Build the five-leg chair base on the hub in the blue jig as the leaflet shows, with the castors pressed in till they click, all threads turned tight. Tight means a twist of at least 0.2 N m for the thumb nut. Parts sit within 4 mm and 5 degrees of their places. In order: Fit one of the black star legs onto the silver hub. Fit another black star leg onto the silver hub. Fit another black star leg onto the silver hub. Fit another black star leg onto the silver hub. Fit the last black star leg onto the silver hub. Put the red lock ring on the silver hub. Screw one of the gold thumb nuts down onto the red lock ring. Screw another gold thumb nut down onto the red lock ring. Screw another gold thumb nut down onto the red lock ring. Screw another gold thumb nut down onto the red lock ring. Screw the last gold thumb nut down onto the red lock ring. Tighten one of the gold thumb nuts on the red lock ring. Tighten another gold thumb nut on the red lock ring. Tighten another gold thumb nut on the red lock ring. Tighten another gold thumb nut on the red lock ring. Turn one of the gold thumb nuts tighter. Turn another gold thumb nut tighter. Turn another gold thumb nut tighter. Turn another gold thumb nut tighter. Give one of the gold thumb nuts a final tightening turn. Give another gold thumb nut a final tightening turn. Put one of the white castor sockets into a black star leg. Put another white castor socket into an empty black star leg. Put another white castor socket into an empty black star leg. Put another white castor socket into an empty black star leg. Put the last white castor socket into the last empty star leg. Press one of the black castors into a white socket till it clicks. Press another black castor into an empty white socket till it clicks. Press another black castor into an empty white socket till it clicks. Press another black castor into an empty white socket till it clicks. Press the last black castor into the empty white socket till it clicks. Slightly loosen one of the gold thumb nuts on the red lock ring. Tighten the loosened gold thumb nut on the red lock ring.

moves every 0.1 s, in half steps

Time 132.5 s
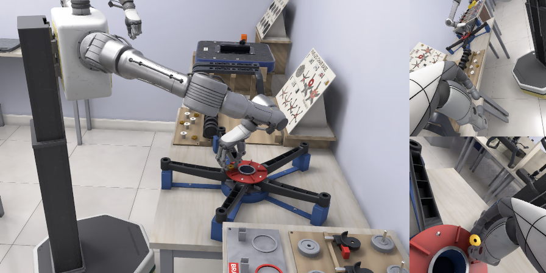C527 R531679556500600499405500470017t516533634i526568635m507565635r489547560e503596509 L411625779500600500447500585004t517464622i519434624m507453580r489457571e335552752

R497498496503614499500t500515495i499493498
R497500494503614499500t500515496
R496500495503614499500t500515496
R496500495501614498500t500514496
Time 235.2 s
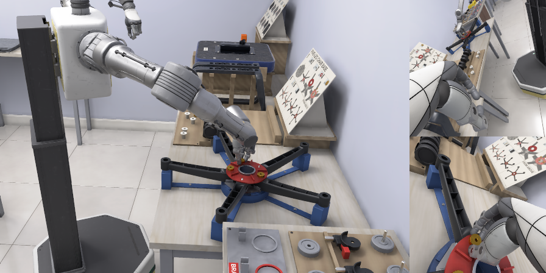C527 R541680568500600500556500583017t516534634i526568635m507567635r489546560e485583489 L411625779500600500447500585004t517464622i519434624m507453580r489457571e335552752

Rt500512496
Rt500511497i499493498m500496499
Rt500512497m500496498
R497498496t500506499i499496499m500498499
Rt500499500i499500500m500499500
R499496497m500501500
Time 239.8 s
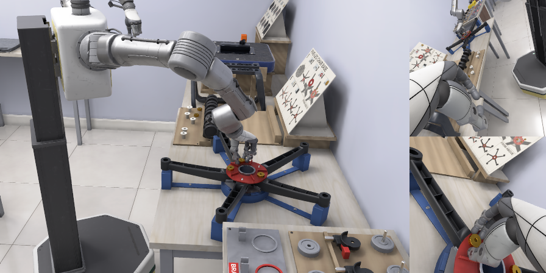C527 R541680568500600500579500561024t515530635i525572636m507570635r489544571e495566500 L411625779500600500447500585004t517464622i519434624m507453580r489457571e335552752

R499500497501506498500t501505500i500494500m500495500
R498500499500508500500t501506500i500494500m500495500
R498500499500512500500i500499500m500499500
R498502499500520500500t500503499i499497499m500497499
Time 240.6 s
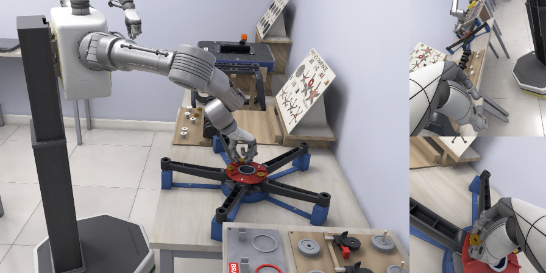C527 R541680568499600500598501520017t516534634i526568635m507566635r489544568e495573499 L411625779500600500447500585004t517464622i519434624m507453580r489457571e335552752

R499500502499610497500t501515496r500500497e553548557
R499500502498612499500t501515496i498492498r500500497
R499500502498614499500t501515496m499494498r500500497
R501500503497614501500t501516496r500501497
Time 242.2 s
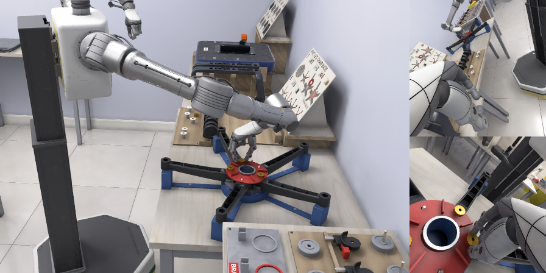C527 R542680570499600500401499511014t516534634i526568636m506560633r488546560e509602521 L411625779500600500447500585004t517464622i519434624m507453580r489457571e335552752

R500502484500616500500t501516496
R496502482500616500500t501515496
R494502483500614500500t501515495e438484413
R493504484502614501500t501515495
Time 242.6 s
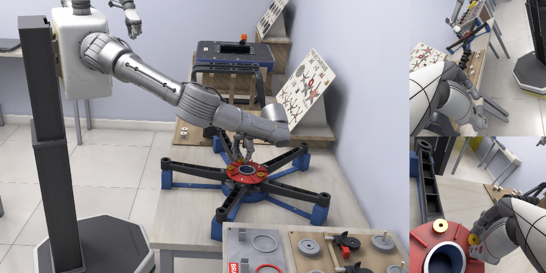C527 R542680569500600499442501581015t516534634i526568635m506562634r488546560e499602505 L411625779500600500447500585004t517464622i519434624m507453580r489457571e335552752

R493502487503616499500t501515496
R491502488503616499500t501515496
R489502491503610499500t501515496
R489502494502604501500t501514496
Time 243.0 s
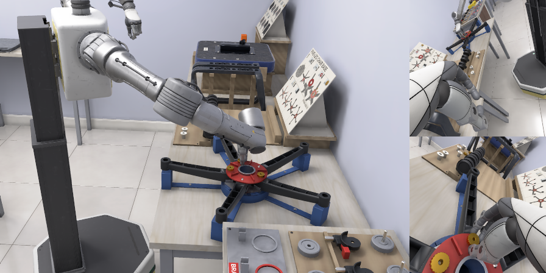C527 R542680568500600499521501598014t516535634i527569636m506563634r488546560e486593490 L411625779500600500447500585004t517464622i519434624m507453580r489457571e335552752

R490502497503584499500t501514496
R491502500503562499500t501514496
R491502500502534501500t501514496
R493502501502512501500t501514496
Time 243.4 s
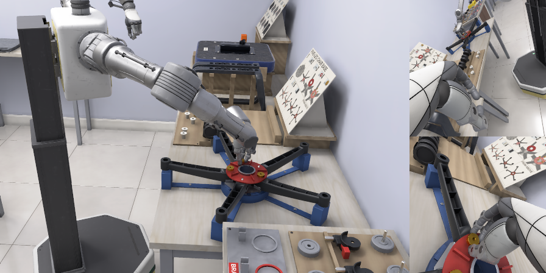C527 R542680567500600500556500583014t516535634i527569636m506563634r488546560e485583489 L411625779500600500447500585004t517464622i519434624m507453580r489457571e335552752

Rt501514496
R493502501500500500500t501514496
Rt501514496
Rt501514495
Rt501512496i498491498m500496499
Rt500505498i499496499m500498499
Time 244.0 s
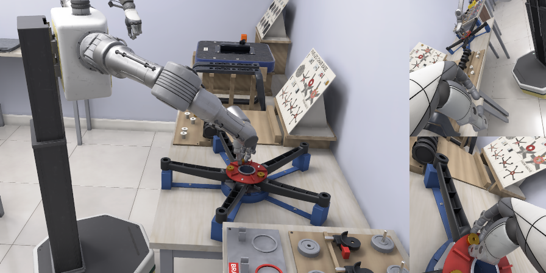C527 R542680568501600500556499583015t516534634i526569636m506563634r488546560e485583489 L411625779500600500447500585004t517464622i519434624m507453580r489457571e335552752

R493500501t500500501i500501500m500501500
Rt500499500
R493496501i500501500m500501500
R495480504t500499500i500501500m500501500
R497458510500498500500t500498500i500502500m500501500
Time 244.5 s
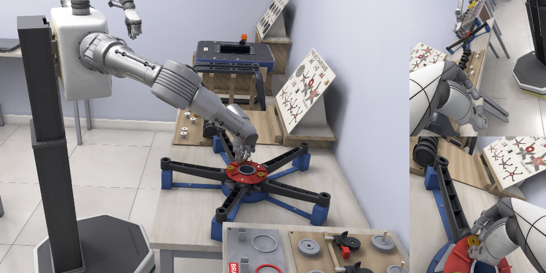C527 R541679568500600500557500583019t516533634i527571636m506566635r488546560e485581489 L411625779500600500447500585004t517464622i519434624m507453580r489457571e335552752

R502444533500494500500t499494500i500506500m500506500r500499502
R506442563500488500500t499492500i500507500m500509501r500499505
R508460589500482500500t499494500i499504500m501508501r501497507
R507484604500478500500i499500500r501498507
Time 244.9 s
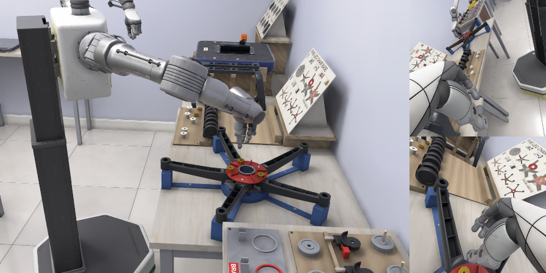C527 R542668583500600500547500588034t514525634i526577636m507574635r489544566e490579493 L411625779500600500447500585004t517464622i519434624m507453580r489457571e335552752

R500496612500476500500m500502500r501499506
R491496612500476500500m500501500
R481496608500476500500
R472496608501476498500e554520576
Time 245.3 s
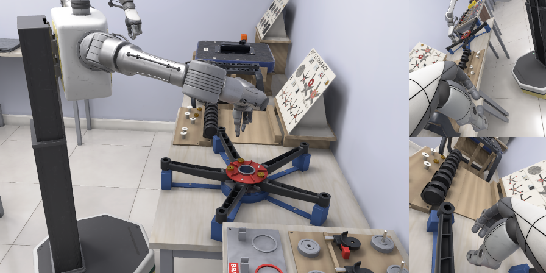C527 R541668604500600500533500594034t514525634i526576636m507575635r490543571e503585507 L411625779500600500447500585004t517464622i519434624m507453580r489457571e335552752

R464498608501474498500e548520574
R459498603502474501500e544518577
R456500601502476501500e541518579
R453498602501476498500
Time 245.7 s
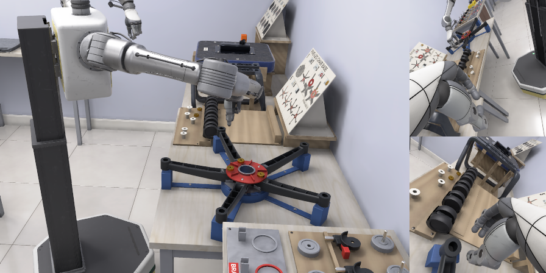C527 R532668630500600500512500599034t514525634i526576636m507575635r490543571e512589524 L411625779500600500447500585004t517464622i519434624m507453580r489457571e335552752

R451496601501476498500
R451498601502476501500
R454498600502476501500
R454500600500474500500
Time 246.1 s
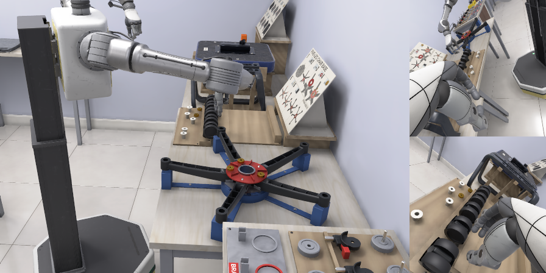C527 R522668653500600500494500600034t514525634i526576636m507575635r490543571e519593543 L411625779500600500447500585004t517464622i519434624m507453580r489457571e335552752

R454498600501474498500
R454496600503476499500
R452496599503476499500
R451498601501476498500
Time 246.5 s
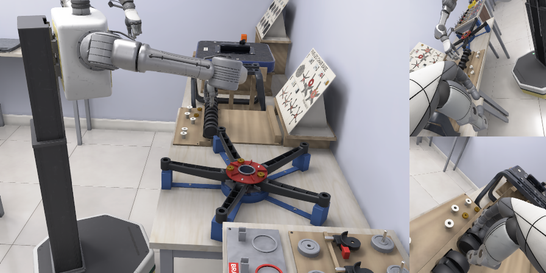C527 R512668675500600500475500597034t514525634i526576636m507575635r490543571e520598565 L411625779500600500447500585004t517464622i519434624m507453580r489457571e335552752

R451498601501476498500
R454498600502476501500
R457506595502478501500
R458516589503478499500
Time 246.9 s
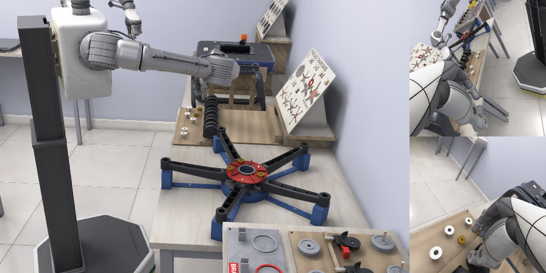C527 R502669697499600500458500591034t514525634i526576636m507575635r490543571e516603588 L411625779500600500447500585004t517464622i519434624m507453580r489457571e335552752

R468536567502484496500
R478556540501490498500
R490566518
R497564501
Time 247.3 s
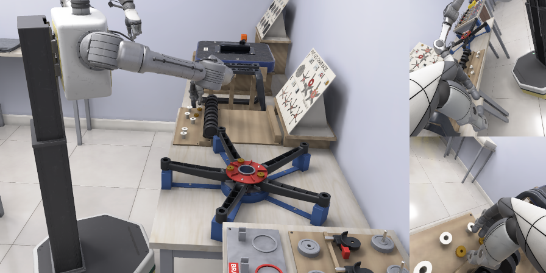C527 R498681705499600499452500588034t514525634i526576636m507575635r490543571e510612601 L411625779500600500447500585004t517464622i519434624m507453580r489457571e335552752

R500554496
R500540496
R499522497
hold
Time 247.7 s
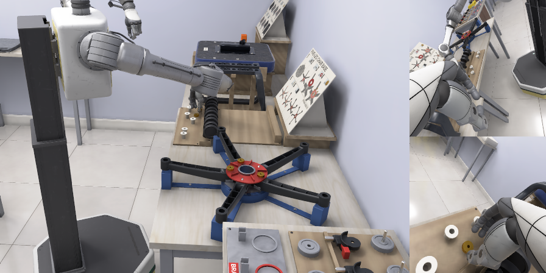C527 R498689705499600500452500588034t514525634i526576636m507575635r490543571e507618602 L411625779500600500447500585004t517464622i519434624m507453580r489457571e335552752

hold
R499498497
hold
R501508498
R501520498
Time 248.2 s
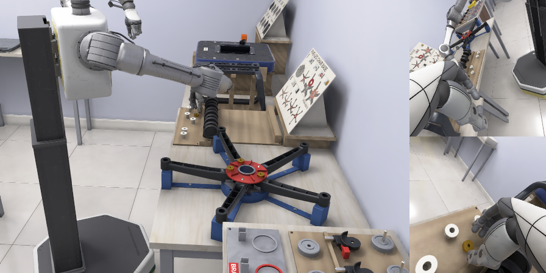C527 R498690705500600500453500588034t514525634i526576636m507575635r490543571e507618602 L411625779500600500447500585004t517464622i519434624m507453580r489457571e335552752

R501524498501500498500
R499524497
R499522497
R499518497
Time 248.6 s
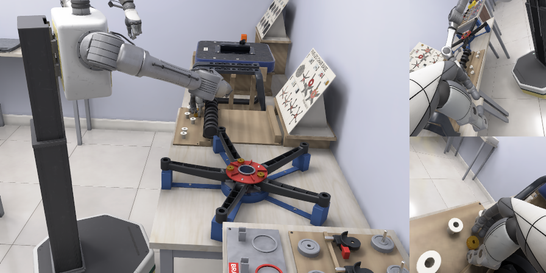C527 R499696705500600500452500588034t514525634i526576636m507575635r490543571e505622603 L411625779500600500447500585004t517464622i519434624m507453580r489457571e335552752

R498510499
hold
hold
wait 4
R500496496
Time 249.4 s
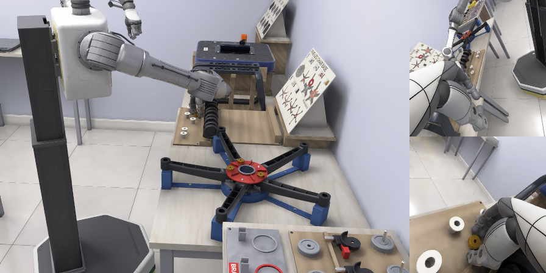C527 R499697705500600500453500588034t514525634i526576636m507575635r490543571e504623603 L411625779500600500447500585004t517464622i519434624m507453580r489457571e335552752

hold
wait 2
Rt501504500i500496500m500497500
Rt501506500i500493500m500495500
Rt501506500m500495500
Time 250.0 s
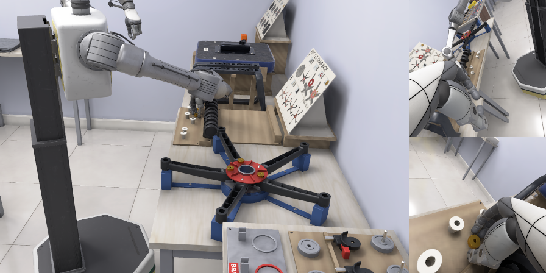C527 R499697705500600500453500588028t515528634i526572636m507573635r490543571e504623603 L411625779500600500447500585004t517464622i519434624m507453580r489457571e335552752

Rt501505500i500493500m500495500
Rt501505500i500493500m500495500
Rt501505500i500498499m500495500
Rt500500499m500495500
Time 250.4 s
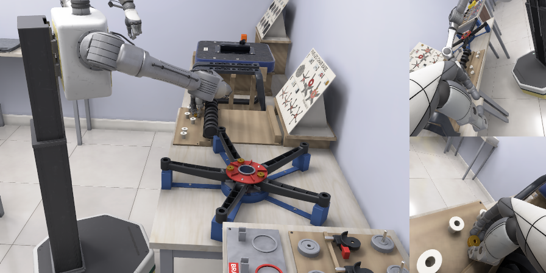C527 R499697705500600500453500588019t515532635i526567637m507567636r490543571e504623603 L411625779500600500447500585004t517464622i519434624m507453580r489457571e335552752

Rt500503499i499495499m500499499
Rt501509497i499491498m500497498r500500499
Rt501514497i499491498m500496498r500500497
R497490496t501514497
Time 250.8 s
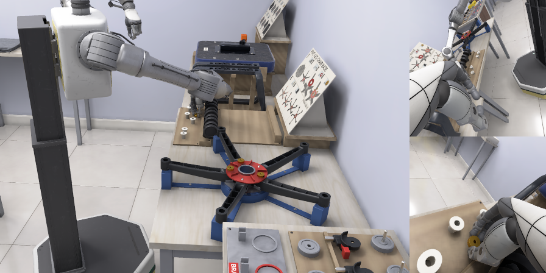C527 R499697705500600500453500588018t515532634i526565636m507566635r490544570e504623603 L411625779500600500447500585004t517464622i519434624m507453580r489457571e335552752

R497470496t501513497r500500497
R498444499t501513497r500500497
R498418499t501513497i498492498r500500497
R501404494500496500500t501514496m500495498r500500497
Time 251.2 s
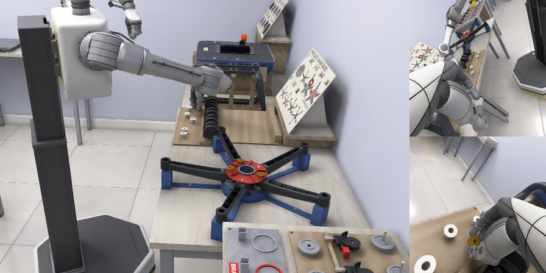C527 R499686705501600501453500588017t516533635i527566636m507566635r490544566e508616601 L411625779500600500447500585004t517464622i519434624m507453580r489457571e335552752

R503400486499488502500t501515495i498491497r500501497
R512414466499474502500t501516495i498490497m499494497r500501497
R527446435499448502500t501516495r500501497
R536476410499424502500t501515496
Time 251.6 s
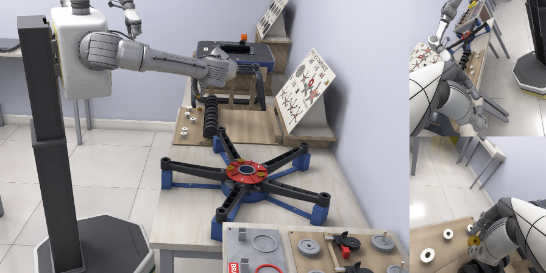C527 R502669698501600500435500576016t516533634i527566636m506566635r490545562e513607597 L411625779500600500447500585004t517464622i519434624m507453580r489457571e335552752

R542492400499416502500t501515496r499501498
R543498396499414502500t501515496
R543498398499412502500t501516496i498490497r499502499
R540498399497412501500t501516496
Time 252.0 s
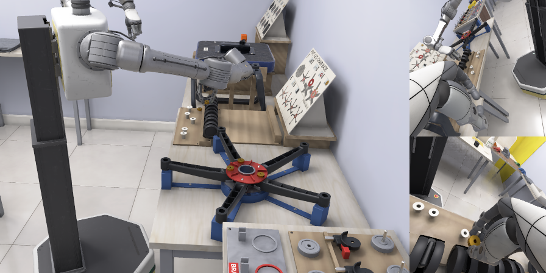C527 R511668677500600502403500523016t516533634i527566636m506565635r489546560e514606593 L411625779500600500447500585004t517464622i519434624m507453580r489457571e335552752

R541500397496412500500t501516495r500501500
R542498395496414500500t501515495
R542498395497414501500t501515495
R541500397497412501500t501515495i497489496
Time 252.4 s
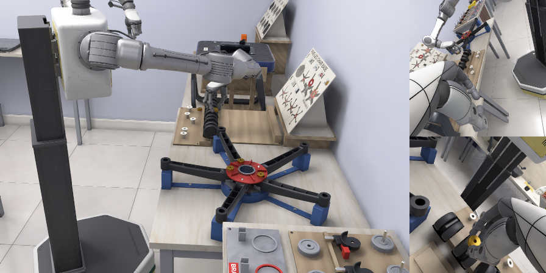C527 R519668658500600502405500468016t516533634i527566636m506565635r489547560e516601591 L411625779500600500447500585004t517464622i519434624m507453580r489457571e335552752

R543498398496412500500t501515495e512442482
R543498398496414500500t501515495e514424478
R542498395496414498500t501516496i498490497e515432465
R542498395497414501500t501516496
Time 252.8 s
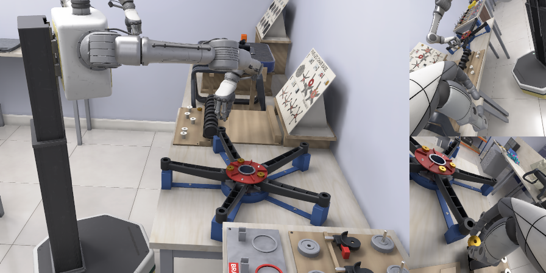C527 R530668634500600501450501413016t516533634i526566636m506565635r489547560e520587583 L411625779500600500447500585004t517464622i519434624m507453580r489457571e335552752

R542498395497414501500t501516496
R542498395497414501500t501516496
R538498393498412499500t500516495
R533498395498412499500t500516495
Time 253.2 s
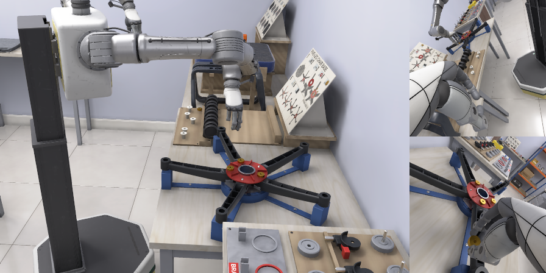C527 R539668612499600501512501401016t516533635i526566636m506565635r489547560e522576565 L411625779500600500447500585004t517464622i519434624m507453580r489457571e335552752

R525498393498414499500t500516495
R520500390498414499500t500515495m501495498
R516500388498414499500t500515495
R509498388498414499500t500515495
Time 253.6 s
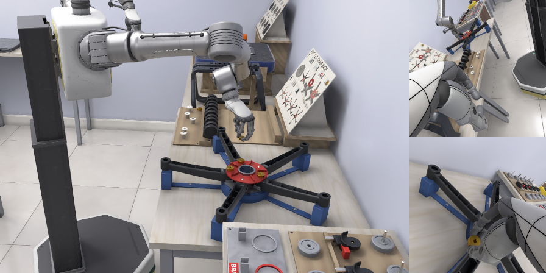C527 R544668589500600500570500428016t516533634i526566636m507565635r489547560e517566540 L411625779500600500447500585004t517464622i519434624m507453580r489457571e335552752

R501498386500416500500t500515496
R493498384500416500500t500516496m500495499
R487498383500416500500t500516496
R485500387500416500500t500516495
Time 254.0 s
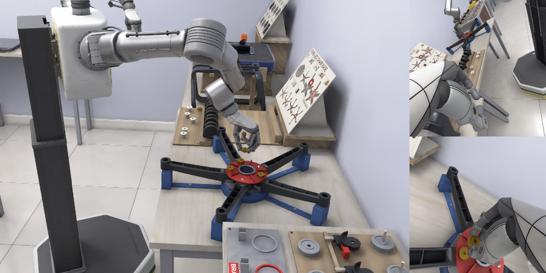C527 R543668566500600499599500483017t516533634i526566636m507566635r489547560e500559508 L411625779500600500447500585004t517464622i519434624m507453580r489457571e335552752

R483502390500418500500t500516495
R484506396502426501500t500515495e396496411
R486518413502438501500t500515495m499495497e429506443
R495530435503454499500t500515495e471508477
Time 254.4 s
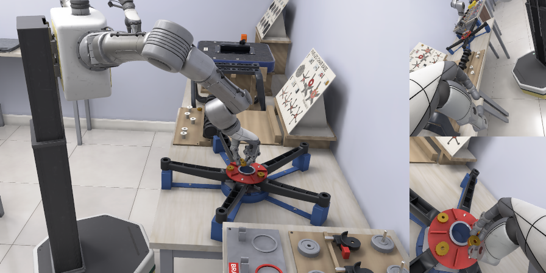C527 R540670545499600498593501537016t516533634i526566636m507566635r489547560e479558489 L411625779500600500447500585004t517464622i519434624m507453580r489457571e335552752

R502534462504476497500t500515496
R502530483502492496500t500515495m500495498
R498516495t500515496
R497502496500500500500t499515496
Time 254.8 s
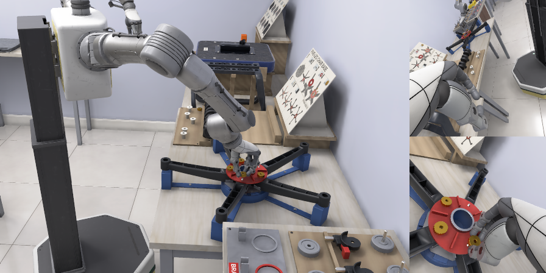C527 R540676540501600499588500547016t516533634i526566636m506566635r489547560e479560489 L412625779500600500447500585004t517464622i519434624m507453580r489457571e335553752

Rt499515496
Rt499515495i498489496
R500502500t499515495
R499508502t499515496
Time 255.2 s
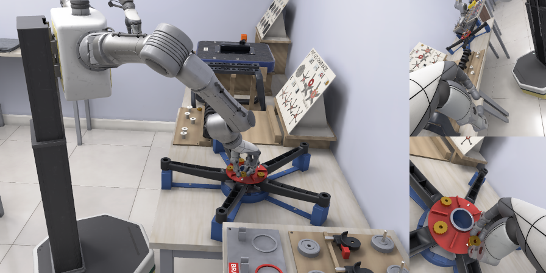C527 R540676540501600500588500547016t516533634i526566636m506565635r489547560e480560489 L411625779500600500447500585004t517464622i519434624m507453580r489457571e335553752

R498512504t499515496
R497512501t499516496i498490497
R498508499t499516496
R498504499t499516495
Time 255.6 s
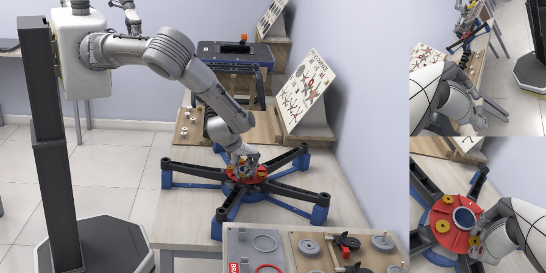C527 R540679541500600500588500547016t516533635i526566636m506565635r489547560e481562489 L411625779500600500447500585004t517464622i519434624m507453580r489457571e335553752

Rt499516495
Rt499516495
Rt499515496
R498502499500506500500t499515496
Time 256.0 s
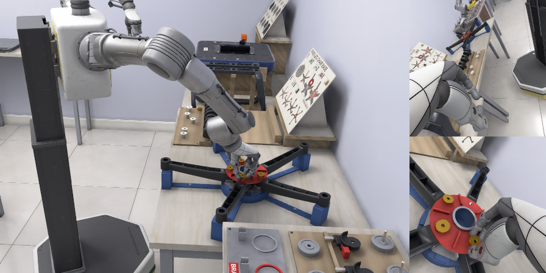C527 R540679541501600500588500547016t516533634i526566636m506565635r489547560e481562489 L411625779500600500447500585004t517464622i519434624m507453580r489457571e335553752

R498502499502522501500t499516496
R496502498501546503500t499516495m500496499
R498502499500576500500t499516495
R500502500498598499500t499516495
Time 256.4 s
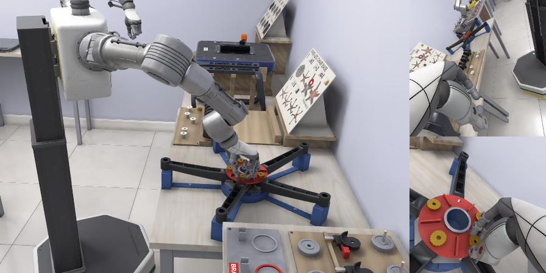C527 R540679541500600501600500507016t516533634i526566636m506566635r489547560e480566488 L411625779500600500447500585004t517464622i519434624m507453580r489457571e335553752

R500500500498612499500t499515495
R500502500498618499500t499516495e571534550
R500502500498618499500t499516495
R500502500497618501500t499516495
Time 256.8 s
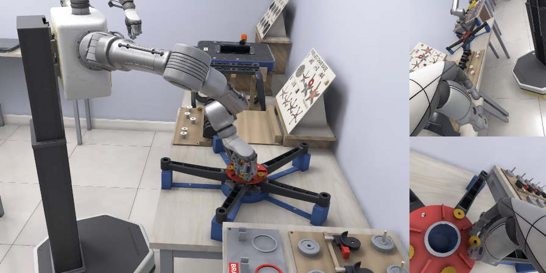C527 R540679541501600501570500429016t516532634i526565636m506565635r489547560e492572496 L411625779500600500447500585004t517464622i519434624m507453580r489457571e335552752

R498502499497618501500t499516495
R498500499497618501500t499516495
R498502499499618502500t499516495e541536550
R500502500499618502500t499516495
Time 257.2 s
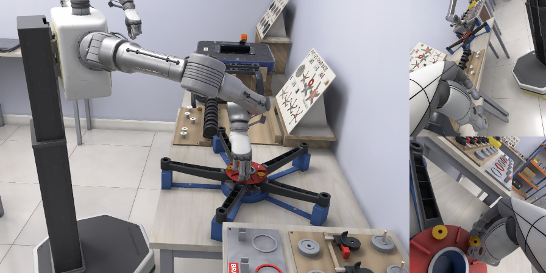C527 R540679541501600500491500400016t516532634i526565636m506565635r489547560e502581507 L411625779500600500447500585004t517464622i519434624m507453580r489457571e335552752

R500500500499618502500t499516495
R499502497500618500500t499516495
R499502497502618501500t498516496
R499502497502618501500t498516496
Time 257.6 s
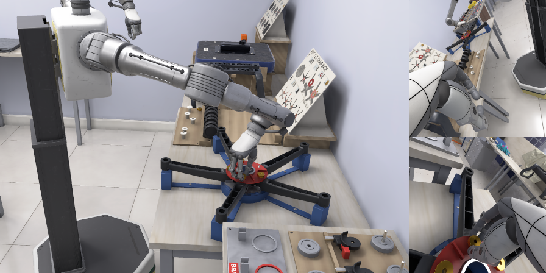C527 R540679541500600499418500443016t516533634i526565636m506565635r489547560e505589510 L411625779500600500447500585004t517464622i519434624m507453580r489457571e335552752

R499502497500618500500t498516496
R499502497500620500500t498516495
R499502497503620499500t498516495
R497502496503618499500t498516495
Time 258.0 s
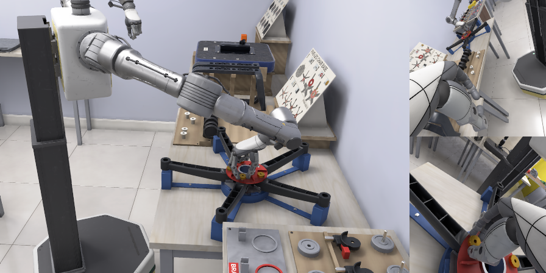C527 R540679541500600499404500527016t516533634i526565636m506565635r489547560e500594505 L411625779500600500447500585004t517464622i519434624m507453580r489457571e335552752

R497502496503618499500t498516495e448492442
R499502497501618498500t498516495
R499502497501618498500t498516495
R496500498504620497500t498516495
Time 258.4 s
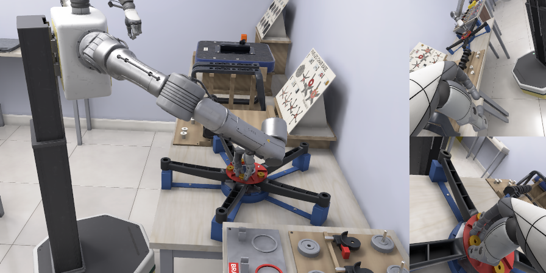C527 R540679541499600499459501591016t516533634i526565636m506565635r489547560e488591492 L411625779500600500447500585004t517464622i519434624m507453580r489457571e335552752

R496500498504620497500t498516496
R499502497503614499500t498516495
R499500497501590498500t498516495
R496500498501560498500t498516495
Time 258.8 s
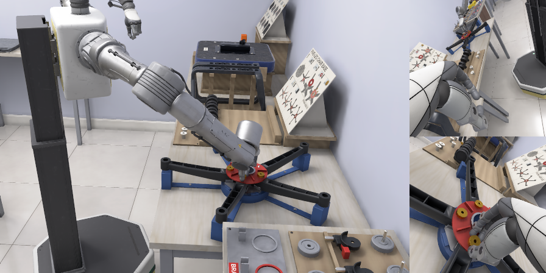C527 R540679541499600499530501595016t516533634i527565636m506565635r489547560e475581482 L411625779500600500447500585004t517464622i519434624m507453580r489457571e335552752

R498502499501530498500t498516495
Rt498516495
R498500499501502498500t498516495
Rt498516495
